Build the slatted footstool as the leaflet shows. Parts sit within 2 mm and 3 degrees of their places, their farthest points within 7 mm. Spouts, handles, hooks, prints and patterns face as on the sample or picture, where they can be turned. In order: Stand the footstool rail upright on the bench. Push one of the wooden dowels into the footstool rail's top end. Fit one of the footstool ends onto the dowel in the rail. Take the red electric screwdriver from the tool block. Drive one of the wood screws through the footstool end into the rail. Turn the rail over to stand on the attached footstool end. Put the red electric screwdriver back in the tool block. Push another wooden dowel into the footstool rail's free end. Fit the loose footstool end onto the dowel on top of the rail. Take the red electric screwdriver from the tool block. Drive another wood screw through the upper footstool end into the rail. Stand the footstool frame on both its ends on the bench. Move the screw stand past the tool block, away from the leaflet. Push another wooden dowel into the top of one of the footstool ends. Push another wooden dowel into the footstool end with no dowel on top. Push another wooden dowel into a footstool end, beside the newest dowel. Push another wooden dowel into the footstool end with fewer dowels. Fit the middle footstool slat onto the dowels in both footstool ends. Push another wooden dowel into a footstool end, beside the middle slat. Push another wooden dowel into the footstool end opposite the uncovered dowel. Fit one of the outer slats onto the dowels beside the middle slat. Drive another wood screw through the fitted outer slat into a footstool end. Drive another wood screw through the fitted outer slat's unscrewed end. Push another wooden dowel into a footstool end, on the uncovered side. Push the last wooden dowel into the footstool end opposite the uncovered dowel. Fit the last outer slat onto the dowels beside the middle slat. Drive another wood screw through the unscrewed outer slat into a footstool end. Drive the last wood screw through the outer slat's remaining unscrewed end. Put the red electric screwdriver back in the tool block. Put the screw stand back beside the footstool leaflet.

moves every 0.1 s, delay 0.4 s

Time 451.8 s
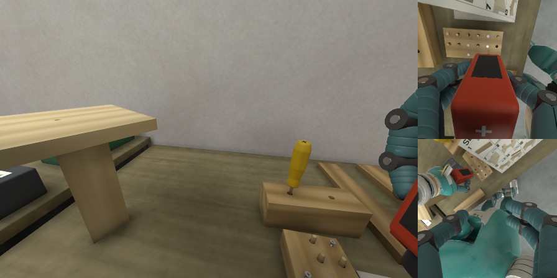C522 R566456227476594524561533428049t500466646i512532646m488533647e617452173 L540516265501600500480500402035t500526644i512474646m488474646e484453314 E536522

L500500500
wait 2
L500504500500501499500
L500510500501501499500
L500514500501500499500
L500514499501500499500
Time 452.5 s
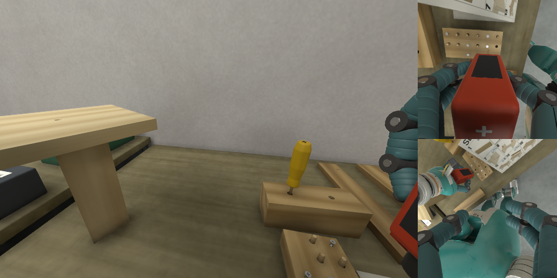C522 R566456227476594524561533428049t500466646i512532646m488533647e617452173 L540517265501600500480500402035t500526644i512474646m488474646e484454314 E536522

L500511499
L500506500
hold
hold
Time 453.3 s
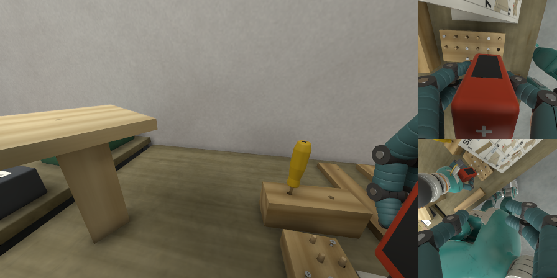C522 R566456227476594524561533428049t500466646i512532646m488533647e617452173 L541524265502600501479502402035t500526644i512474646m488474646e485458314 E536522

L500508500
L499509500500500500500
L499505500t500456474i500539481
L499504500
hold
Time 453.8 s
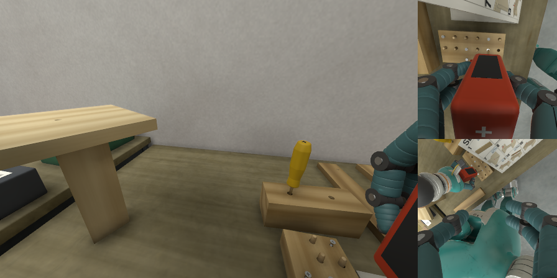C522 R566456227476594524561533428049t500466646i512532646m488533647e617452173 L541526265503600501479502402035t500526644i512474646m488474646e485459314 E536522

hold
hold
hold
hold
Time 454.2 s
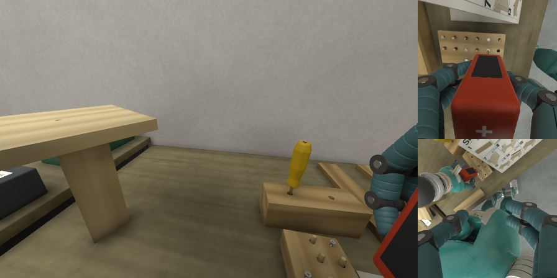C522 R566456227476594523561533428049t500466646i512532646m488533647e617453173 L541526265503600501479502402035t500526644i512474646m488474646e485459314 E536522

hold
hold
hold
hold
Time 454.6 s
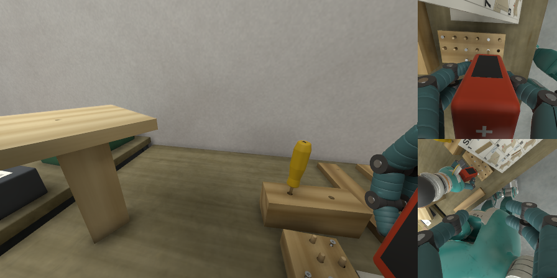C522 R566456227476594524561533428049t500466646i512532646m488533647e617452173 L541526265503600501479502402035t500526644i512474646m488474646e485459314 E536522

hold
hold
hold
R500500500
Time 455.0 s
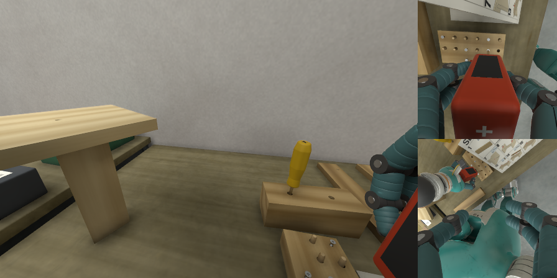C522 R566456227476594524561533428049t500466646i512532646m488533647e617452173 L541526265503600501479502402035t500526644i512474646m488474646e485459314 E536522

hold
hold
hold
hold
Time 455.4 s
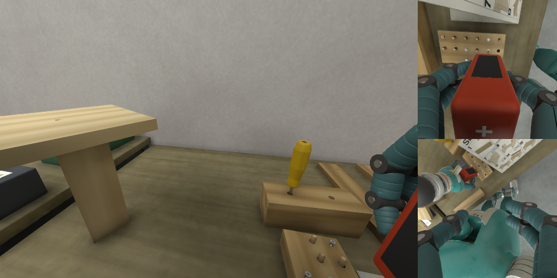C522 R566456227476594524561533428049t500466646i512532646m488533647e617452173 L541526265503600501479502402035t500526644i512474646m488474646e485459314 E536522

hold
hold
hold
hold
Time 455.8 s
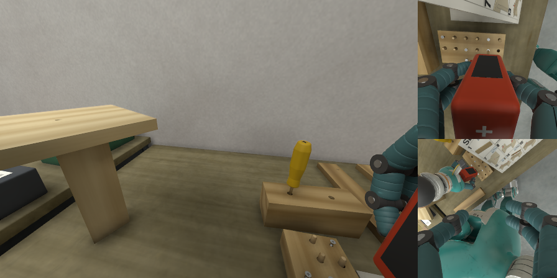C522 R566456227476594524561533428049t500466646i512532646m488533647e617452173 L541526265503600501479502402035t500526644i512474646m488474646e485459314 E536522

hold
hold
hold
Rt500492500i500509501m500508500 L500498500
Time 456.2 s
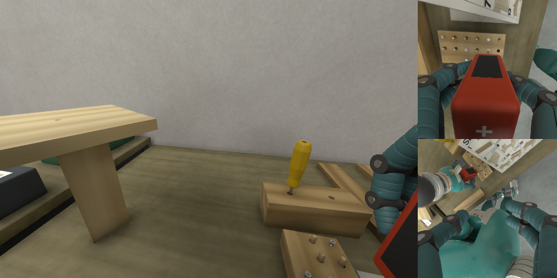C522 R566456227476594524561533428049t500466646i512532646m488533647e617452173 L541526265503600501479502402035t500526644i512474646m488474646e485459314 E536522

Rt500483500i500517501m500517500 L500491500
Rt500478500i500522500m500522500 L500482500
R500500501 L499474501
R499503506501503502500 L498466503500499500500
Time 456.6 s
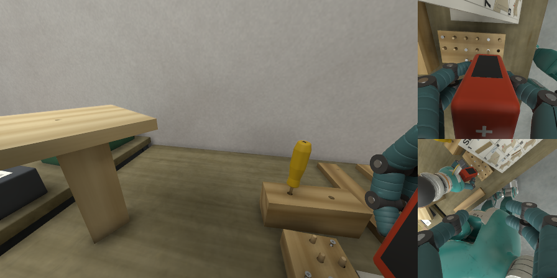C522 R566456227476594524561533428049t500466646i512532646m488533647e617452173 L541526265503600501479502402035t500526644i512474646m488474646e485459314 E536522

R498507512502507505500 L497458507500498500500
R497511519503511508500 L493454514500497500500
R496514523505513510500 L489453520500496500500
R495515525505514511500 L486453524500496500500t500456475m500539480
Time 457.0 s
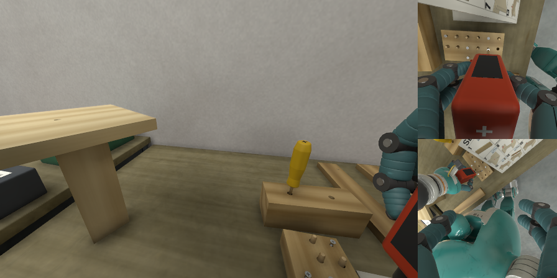C522 R566456227476594524561534428088t500446646i512552647m488552647e617452173 L541520265503600501479502402035t500526644i512474646m488474646e484455314 E536522

R496515525505515511500 L486453525500495500500
R496515526505515510500 L486455525500495501500e475478502
R496514526505515510500 L486455525500495501500e476478500
R495514525505514511500 L486454526500495500500e477480499
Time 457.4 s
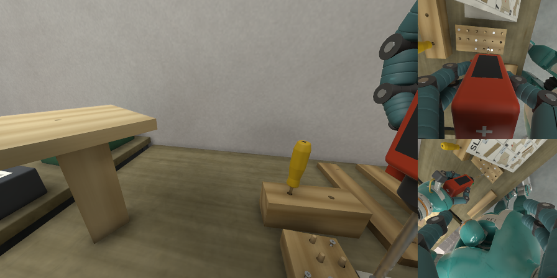C522 R565460235470590532546543422095t500443646i512555646m488555647e618456172 L537501271503600502483502401035t500526644i512474646m488474646e477446315 E536522

R495515525505514512500 L486454526500495500500e479481498
R494515526505514512500 L486455526501495501500e478475493
R494515526505513513500 L486455526501495501500e478469488
R493514526505512513500 L486453526501495500500e477466484
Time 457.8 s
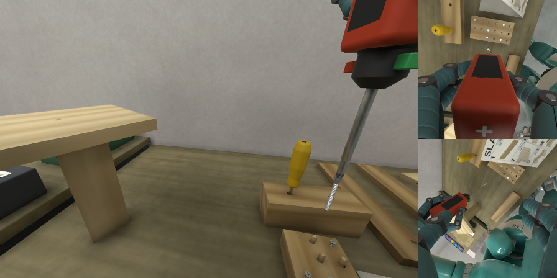C522 R563466246465582545520554418095t500443646i512555646m488555647e618462170 L531481282502600501491502400035t500526644i512474646m488474646e466436316 E536522

R493516526504511514500 L486457526500495500500e480469483
R492515528504511515500 L486454526500495500500e481468479
R493515528504510515500 L486455526500495500500e487469478
R493515527504510515500e500514505 L486454525501495500500e492472476
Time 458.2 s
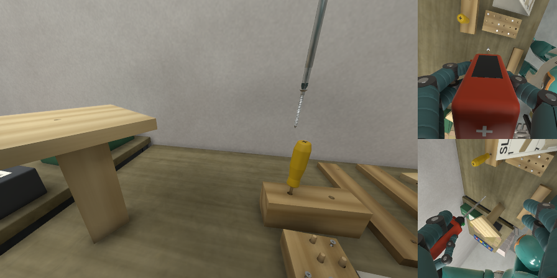C522 R560472258461571559492561421095t500443646i512555646m488555647e619468170 L525461293502600502498502400035t500526644i512474646m488474646e456425313 E536522

R492515526503510515500e498522510 L486455525501495500500e499478479
R492512522503509513500 L487459522501496500500e505482482
R493511519503508512500 L489465520501496501500e508480477
R492512517503507512500 L491469518501497501500e510477470
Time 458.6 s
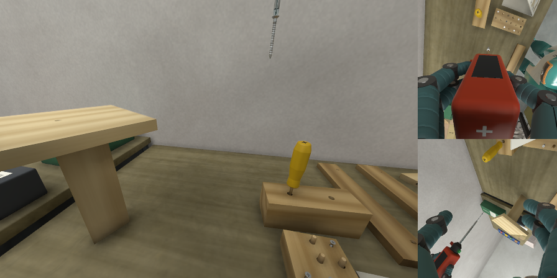C522 R557478270457559569467560428095t500443646i512555646m488555647e619478174 L518442304502600501506501400035t500526644i512474646m488474646e449412305 E536522

R490512514503507513500 L492472514501497500500e511478468
R488512513503507514500 L493477512e513482469
R485514512503506515500 L495486508501498500500e511489480
R483515510503506516500 Le505496492
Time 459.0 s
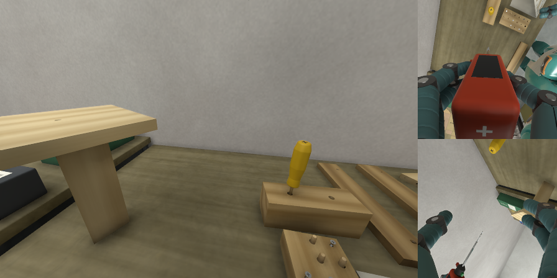C522 R554484281456546577445554436095t500443646i512555646m488555647e617487178 L512424314501600502512501401035t500526644i512474646m488474646e450403296 E536522

R482515508503505517500 L500500501500500500500
R480515507503505518500
R480514505503505518500
R479515505503504518500
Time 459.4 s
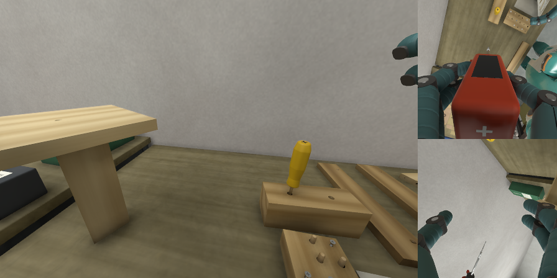C522 R549488286455535582431545443095t500443646i512555646m488555647e613500182 L510415319502600502515502401035t500526644i512474646m488474646e455396284 E536522

R479515505503504517500
R480514505503504517500
R483512504503504515500
R487510503502503511500e464528495
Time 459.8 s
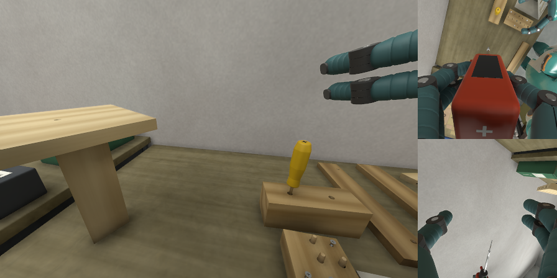C522 R540495290455517587416524452095t500443646i512555646m488555647e602520183 L510415319502600502515502401035t500526644i512474646m488474646e455395284 E536522

R492506502501502506500e478516497
Re492505499 L500499500
Lt500456476i500539480m500540479
hold
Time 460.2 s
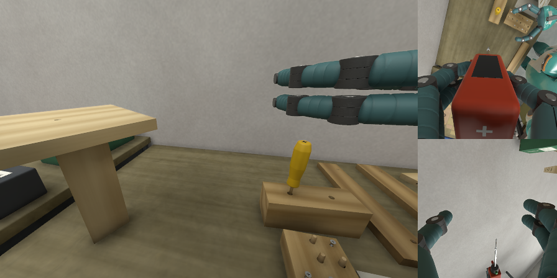C522 R532500292457502590410504457095t500443646i512555646m488555647e585537181 L510415319502600502515502401035t500526644i512474646m488474646e455395284 E536522

hold
hold
B499500503
B495502514
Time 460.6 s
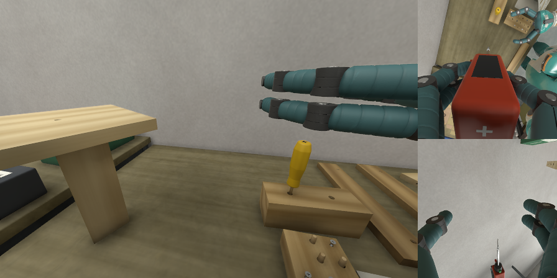C522 R530501293459499591409500459095t500443646i512555646m488555647e579541181 L509415319502600502515502401035t500526644i512474646m488474646e455395284 E536522

B489504530
B483506545
B478507557
B475508565
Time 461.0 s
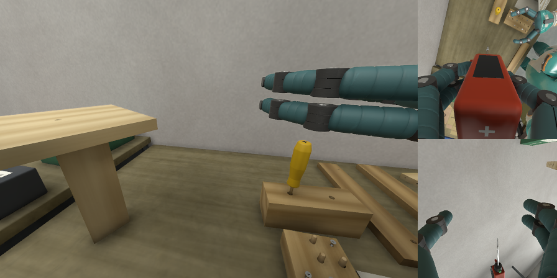C522 R530502293459499591409500459095t500443646i512555646m488555647e579541181 L510415319502600502515502401035t500526645i512474646m488474646e455395284 E536522

B473509570
B474508569
B476508564
B480507554
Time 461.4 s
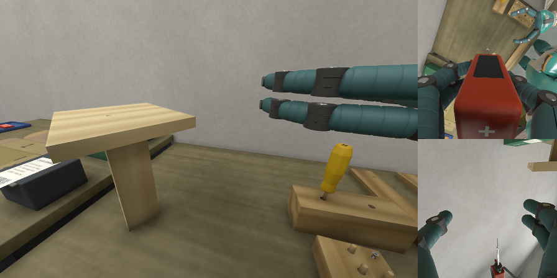C522 R530502293459499591409500459095t500443646i512555646m488555647e579541181 L509415319502600502515502401035t500526645i512474646m488475646e455395284 E536522

B484505542
B490503527
B496501511
hold
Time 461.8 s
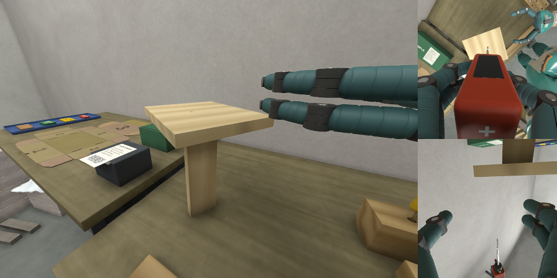C522 R530502293459499591409500459095t500443646i512555646m488555647e580541181 L509415319502600502515502401035t500526645i512474646m488475646e455395284 E536522

hold
R500487500 L500511501 B500500501
R499473499 L498523500e480504511
R499459500 L498536500e474509519
